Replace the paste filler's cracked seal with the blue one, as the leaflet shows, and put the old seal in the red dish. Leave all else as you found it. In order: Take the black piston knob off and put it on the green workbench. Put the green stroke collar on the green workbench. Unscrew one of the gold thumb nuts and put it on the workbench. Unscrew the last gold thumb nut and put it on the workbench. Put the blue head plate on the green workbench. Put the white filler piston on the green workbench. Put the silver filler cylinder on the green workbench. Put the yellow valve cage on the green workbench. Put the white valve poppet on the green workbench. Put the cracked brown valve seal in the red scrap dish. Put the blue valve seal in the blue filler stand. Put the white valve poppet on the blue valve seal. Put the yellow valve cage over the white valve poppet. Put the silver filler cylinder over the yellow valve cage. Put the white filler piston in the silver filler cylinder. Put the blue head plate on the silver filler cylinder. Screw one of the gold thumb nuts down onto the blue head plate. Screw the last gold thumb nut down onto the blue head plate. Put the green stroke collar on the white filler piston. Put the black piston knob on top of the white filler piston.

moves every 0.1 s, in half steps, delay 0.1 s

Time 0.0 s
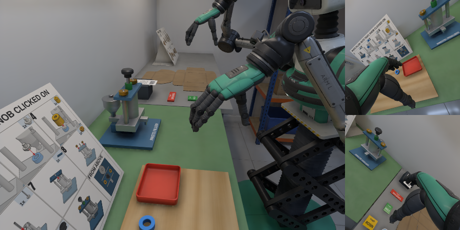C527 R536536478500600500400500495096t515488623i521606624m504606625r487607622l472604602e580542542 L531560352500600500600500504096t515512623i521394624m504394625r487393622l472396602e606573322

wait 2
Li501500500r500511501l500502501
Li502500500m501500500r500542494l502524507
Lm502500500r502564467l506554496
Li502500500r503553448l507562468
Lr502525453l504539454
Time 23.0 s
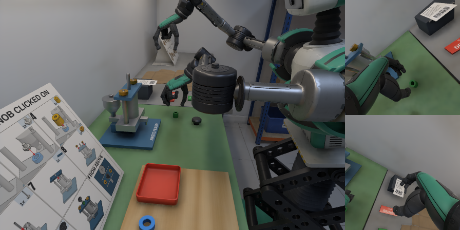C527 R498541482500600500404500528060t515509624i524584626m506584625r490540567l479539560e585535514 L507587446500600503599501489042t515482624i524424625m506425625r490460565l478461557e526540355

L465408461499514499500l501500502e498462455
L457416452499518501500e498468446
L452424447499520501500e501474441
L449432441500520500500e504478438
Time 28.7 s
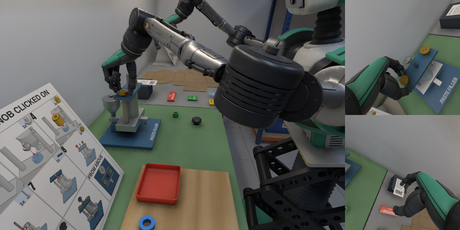C527 R498541482500600500404500528060t515509624i524584626m506584625r490540567l479539560e585535514 L467561402499600500583500444036t515479625i523427625m506427625r490460566l479461559e532528317

hold
L487500518500500500500t500503500i500498500m500498500
L475502535t500504500i500497500m500496500e485494542
L479502539t500503499e488492539
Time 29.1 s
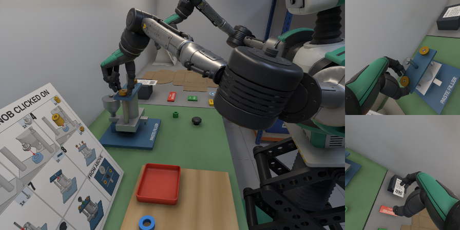C527 R498541482500600500404500528060t515509624i524584626m506584625r490540567l479539560e585535514 L466561403500600500583500444038t515480625i523427625m506427625r490460566l479461559e531528319

L488500534i500498500
L488500525t501490499
L481500512t499489499
L479500498t498491499
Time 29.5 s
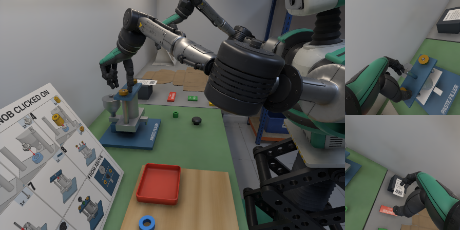C527 R498541482500600500404500528060t515509624i524584626m506584625r490540567l479539560e585535514 L463561410500600500583500444048t517487624i523424625m506424625r490460566l479461559e529527326

L478500488
L479500478t496497500
L482500470t494500500
L489500469t493504501
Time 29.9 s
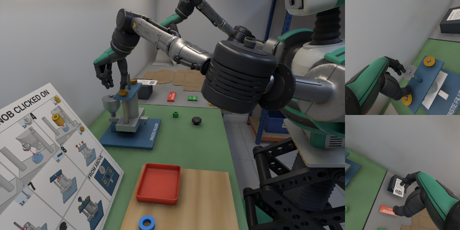C527 R498541482500600500404500528060t515509624i524584626m506584625r490540567l479539560e585535514 L458561409500600500583500444037t519476623i523424625m506424625r490460566l479461559e528528328

L498502469t493507501
L510502476t494510502
L520502486t496512502
L525500501t500512501
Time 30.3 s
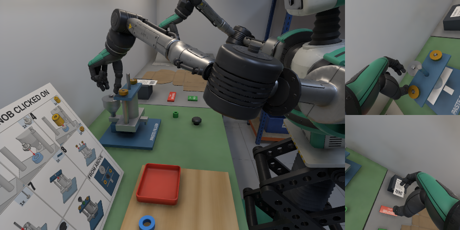C527 R498541482500600500404500528060t515509624i524584626m506584625r490540567l479539560e585535514 L457561404500600500583500444036t512475623i523424625m506424625r490460566l479461559e529528324

L527500510t503511501
L526500522t506509501
L522500532t510506501e498488513
L513498534t513500501e495488521
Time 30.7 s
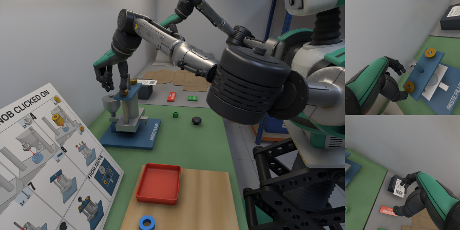C527 R498541481500600500404500528060t515509624i524584626m506584625r490540567l479539560e585535514 L461561404500600500583500444050t504489624i523424625m506424625r490460566l479461559e530528322

L504498533t514492501
L491500522t510487500
L481502510t504488499
L477500494t498494499
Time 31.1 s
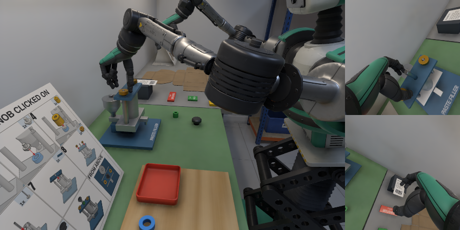C527 R499541482500600500404500528060t515509624i524584626m506584625r490540567l479539560e585535515 L462561410500600500583500444049t519488625i523424625m506424625r490460566l479461559e529527326

L479498487t496498500
L482498478t493500500
L485502470t491502501
L491502464t489504501
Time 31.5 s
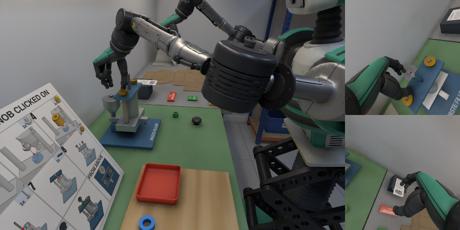C527 R498541482500600500404500528060t515509624i524584626m506584625r490540567l479539560e585535515 L458561409500600500583500444040t522479624i523424625m506424625r490460566l479461559e529528328

L502504465t488508501
L515504475t489513501
L523502489t494515501
L527500505t499513500
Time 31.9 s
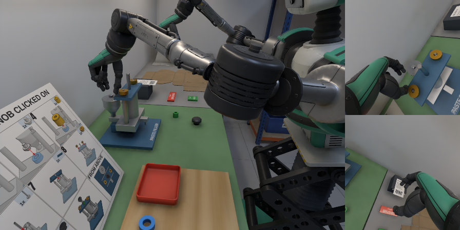C527 R498541482500600500404500528060t515509624i524584626m506584625r490540567l479539560e585535514 L457561403500600500583500444038t510477624i523424625m506424625r490460566l479461559e530528324

L525498517t503508500
L519498526t506503500
L515498530t509498501
L506498530t511493501
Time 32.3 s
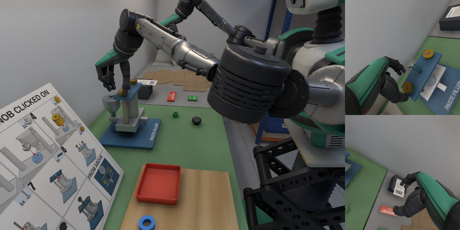C527 R498541482500600500404500528060t515509624i524584626m506584625r490540567l479539560e585535514 L462561405500600500583500444055t505493623i523424625m506424625r490460566l479461559e530528322

L497498528t511488501
L484500518t507486500e495492521
L477500505t503487500
L478500491t500492500
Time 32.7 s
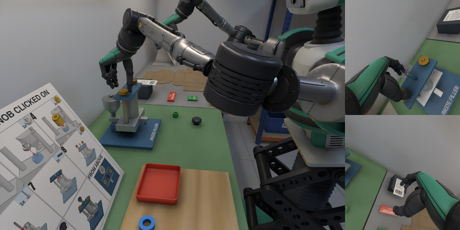C527 R498541482500600500404500528060t515509624i524584626m506584625r490540567l479539560e585535514 L462561411500600500583500444048t518486624i523424625m506424625r490460566l479461559e529527327

L479498481t498495500
L482498473t495498500
L489500469t494502500
L498502469t492506500
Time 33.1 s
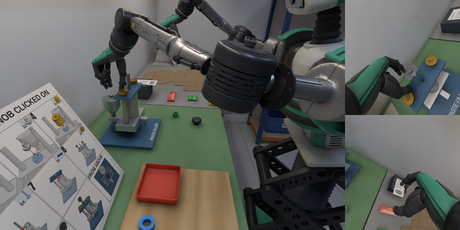C527 R498541482500600500404500528060t515509624i524584626m506584625r490540567l479539560e585535515 L458561408500600500583500444036t522475624i523424625m506424625r490460566l479461559e529527328

L508504473t492510501
L516504482t493514501
L524502493t495516501
L528502509t499517501
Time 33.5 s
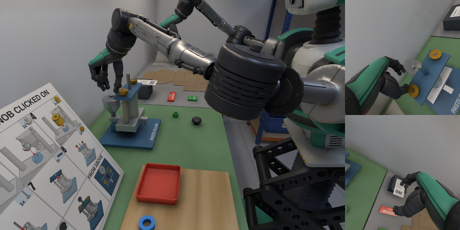C527 R498541482500600500404500528060t515509624i524584626m506584625r490540567l479539560e585535514 L458561403499600500583501444034t512472623i523424625m506424625r490460566l479461559e530528323

L528500520t504514501
L523500530t508510501
L516498534t512503502
L504498533t513495502
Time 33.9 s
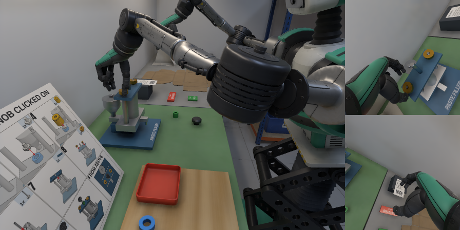C527 R498541481500600500404500528060t515509624i524584626m506584625r490540567l479539560e585535514 L462561405500600500583500444055t505494623i523424625m506424625r490460566l479461559e530528322

L492500524t510490501
L483502511t505489500
L479500498t500492500
L479498487t497494500
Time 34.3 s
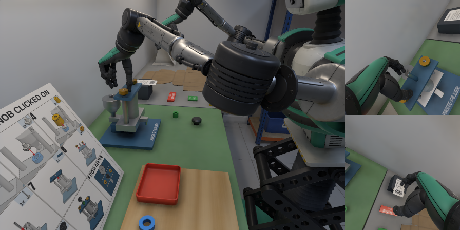C527 R498541482500600500404500528060t515509624i524584626m506584625r490540567l479539560e585535515 L461561410500600500583500444049t520488625i523424625m506424625r490460566l479461559e529528327

L479498478t494496500
L482500470t490497499e503494489
L489502466t488501499e505496482
L499502465t487505500
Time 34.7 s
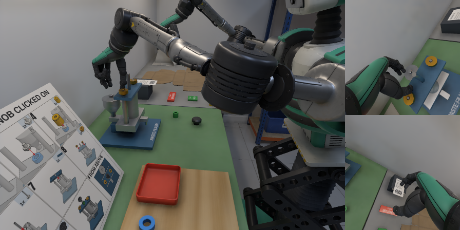C527 R499541482500600500404500528060t515509624i524584626m506584625r490540567l479539560e585535515 L458560408500600500583500444038t523477624i523424625m506424625r490460566l479461559e529528328

L512504472t489510501
L520502486t493513501
L527500502t498512501
L525498515t501508501
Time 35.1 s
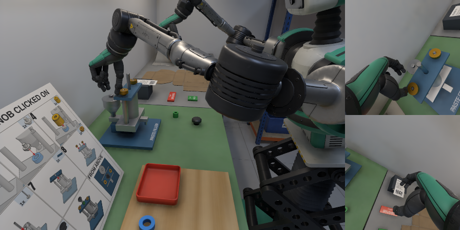C527 R498541481500600500404500528060t515509624i524584626m506584625r490540567l479539560e585535514 L458561403500600500583500444041t508480624i523424625m506424625r490460566l479461559e530528323

L522498523t505505501
L516498531t509501501
L509498533t512496501
L498498530t514490501
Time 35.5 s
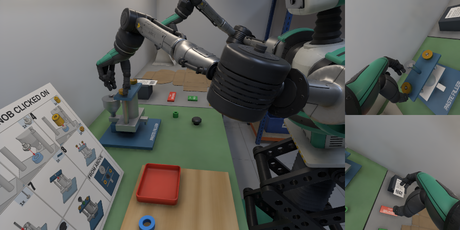C527 R498541481500600500404500528060t515509624i524584626m506584625r490540567l479539560e585535514 L463561406500600500583500444055t504494623i523424625m506424625r490460566l479461559e530528323

L487500521t510485500
L480500508t505486500
L477500494t502490499
L478498483t499494500
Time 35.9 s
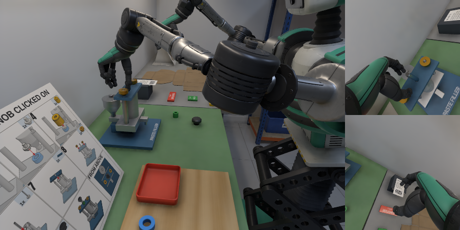C527 R498541482500600500404500528060t515509624i524584626m506584625r490540567l479539560e585535515 L461561411500600500583500444045t519483624i523424625m506424625r490460566l479461559e529528327

L482500476t496497500
L489500471t494501500
L495502469t492505500
L503502472t491509501e508496476
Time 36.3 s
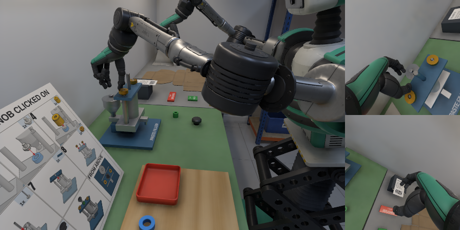C527 R498541482500600500404500528060t515509624i524584626m506584625r490540567l479539560e585535515 L457560407500600500583500444034t522473623i523424625m506424625r490460566l479461559e529528327

L513502479t492513502
L524502493t494516502
L531502503t498518502
L544502499t502516501
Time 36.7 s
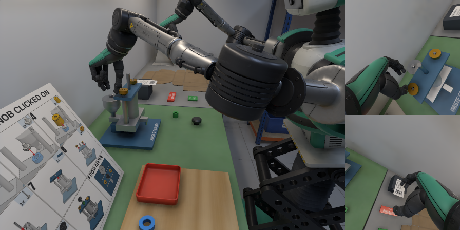C527 R498541482500600500404500528060t515509624i524584626m506584625r490540567l479539560e585535514 L458560403500600500583500444036t510475623i523424625m506424625r490460566l479461559e530528323

L550502491t506511501
L533498491t506503500
L513498496t504495500
Lt502493500
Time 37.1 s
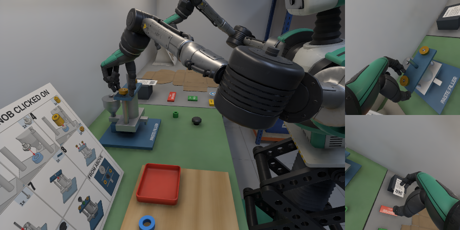C527 R498541482500600500404500528060t515509624i524584626m506584625r490540567l479539560e585535514 L467561402499600500583501444052t513490624i523424625m506424625r490460566l479461559e532528317

L500500500
L497500503t500496500
L487498518t500498500
L475496535
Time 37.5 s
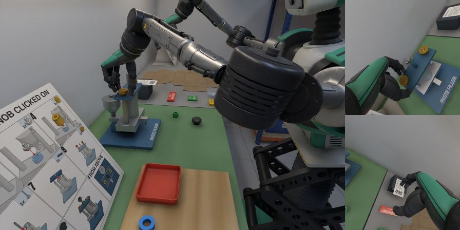C527 R498541482500600500404500528060t515509624i524584626m506584625r490540567l479539560e585535514 L467561402500600500583500444045t515484624i523424625m506424625r490460566l479461559e532528317

L479498539
L489498532
L487500521t501489499
L480500511t499488499
